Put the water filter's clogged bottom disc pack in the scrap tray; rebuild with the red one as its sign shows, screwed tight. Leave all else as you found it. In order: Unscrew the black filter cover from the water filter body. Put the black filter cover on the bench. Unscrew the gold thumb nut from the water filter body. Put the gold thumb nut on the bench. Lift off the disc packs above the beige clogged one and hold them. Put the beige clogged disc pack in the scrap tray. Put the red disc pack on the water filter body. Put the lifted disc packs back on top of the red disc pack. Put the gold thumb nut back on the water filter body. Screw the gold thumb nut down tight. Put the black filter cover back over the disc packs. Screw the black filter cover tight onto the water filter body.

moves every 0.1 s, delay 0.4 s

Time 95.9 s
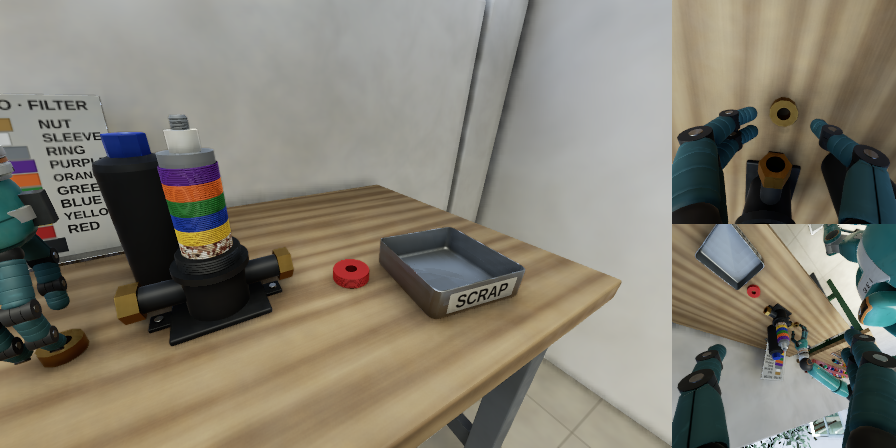C524 R555454302443582504477489403126t500425646i512574647m488574647e635441254 L428541303503600502446500584069t500544646i512457647m488457647e391444249 E488524

L526482515508506486500e498502497
L535490516507506486500
L540496518506505488500
L539502517504504490500
L531502514503503492500
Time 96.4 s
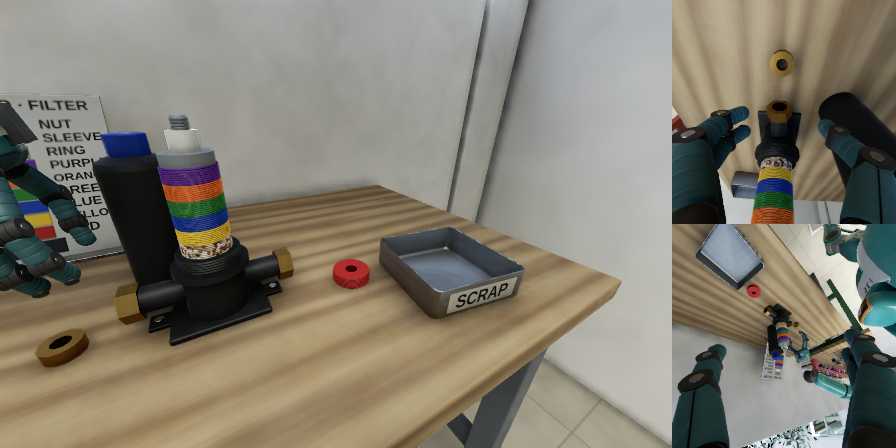C524 R555455302443582504477489403126t500425646i512574647m488574647e635441254 L438527310528595514456500590076t500547645i512454646m488454647e386443242 E488524

L520502508503502494500
L509500503502501497500
hold
hold
hold
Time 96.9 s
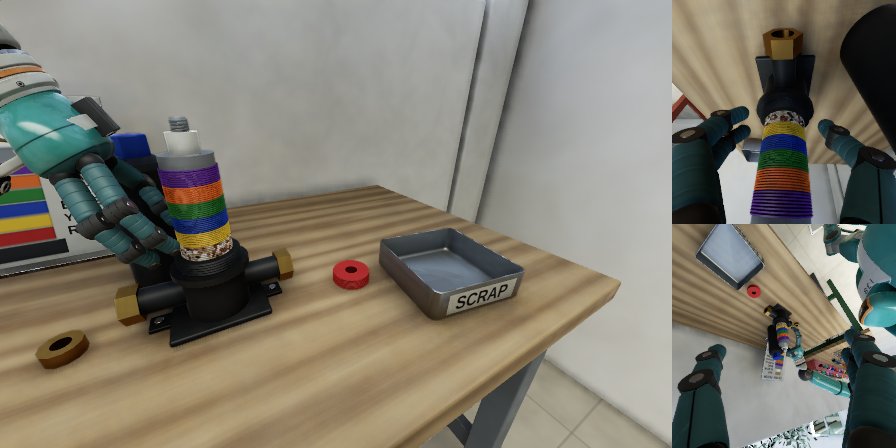C524 R555455302443582504477489403126t500425646i512574647m488574647e635442253 L456527318546587519462500593076t500547645i512454646m488454647e390449249 E488524

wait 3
L499501500
hold
L500500500
hold
hold
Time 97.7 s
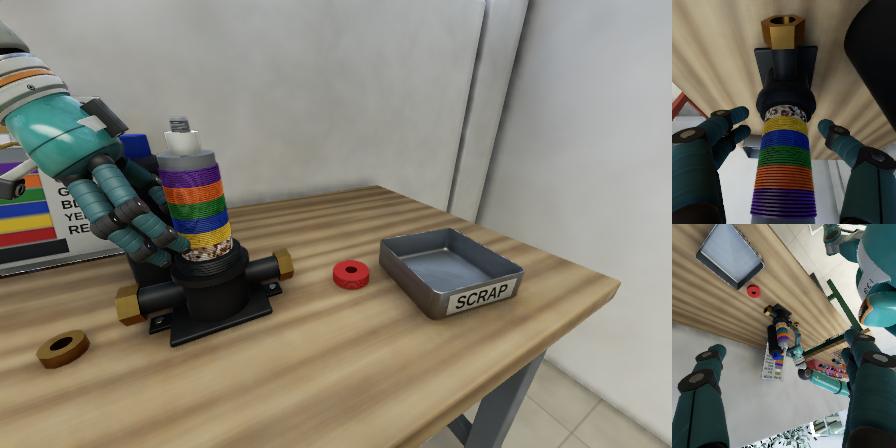C524 R555455302443582504477489403126t500425646i512574647m488574647e635442253 L457526318546587519463500593076t500547645i512454646m488454647e390450249 E488524

L505499503t500498500i500502500m500501500
L511499506t500492500i500506500m500506500
L513499507t500498500i500502500m500501500
L513499506t500491500i500507500m500507500
L507499504t500501500i500500501m500501500
hold
Li500498500
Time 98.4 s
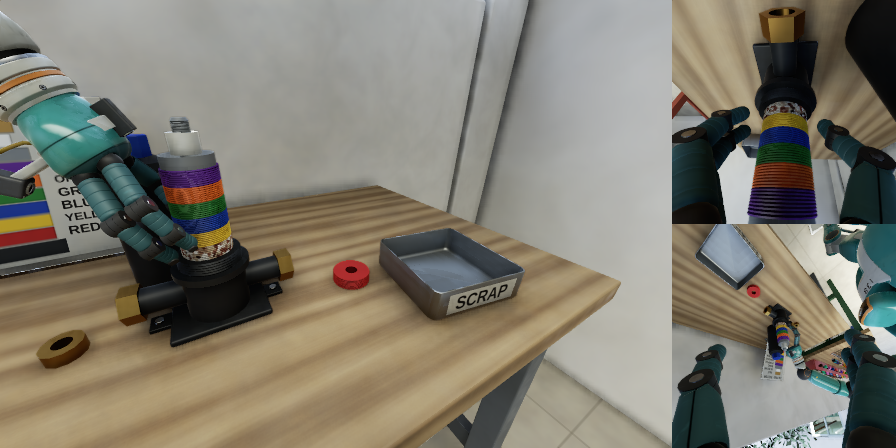C524 R555455302443582504477489403126t500425646i512574647m488574647e635442253 L460526319546587519463500593069t500543645i512457646m488457647e393450252 E488524

Lt500495500i500505500m500504500
Lt500495500i500505500m500505500
Lt500495500i500505500m500505500
Lt500495500i500505500m500505500
Lt500495500i500505500m500505500
